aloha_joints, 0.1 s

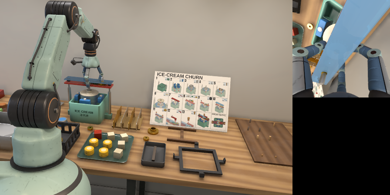R joints 8 33 76 2 63 3, 567 -73 205, 0 1 -100, 98 -20 0, 57, tips 0 -47 147, 25 17 146, -27 17 145. Torso joints 261. Base. Camera -745 -293 679, 92 -6 -39, -4 -100 5
[0.134, 0.573, 1.325, 0.038, 1.095, 0.048, 0.40, 0.000, -0.047, 0.147, 0.025, 0.017, 0.146, -0.027, 0.017, 0.145, 0.261, 0.000, 0.000, 0.000]

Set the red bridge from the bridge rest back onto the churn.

[0.134, 0.571, 1.324, 0.037, 1.101, 0.047, 0.30, 0.000, -0.028, 0.144, 0.024, 0.005, 0.143, -0.025, 0.005, 0.143, 0.261, 0.000, 0.000, 0.000]
